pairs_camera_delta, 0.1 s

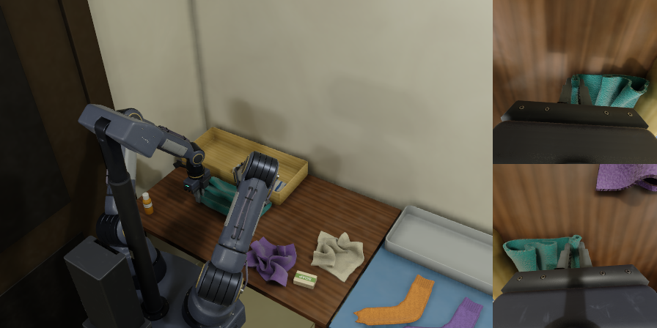R 8 211 1910, 5 78 63, -57 54 -62, 13. L -184 135 2022, 5 78 63, 57 -54 62, 11. Base. Camera 1376, -5 -78 -63

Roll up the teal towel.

R: position x=+0 y=-3 z=-4 rotation rx=+0.0 ry=+0.1 rz=+0.0 grip=-6 | L: position x=-1 y=-4 z=-4 rotation rx=+0.0 ry=-0.1 rz=+0.1 grip=-5 | base forward=+0 left=+0 turn_left=+0.0
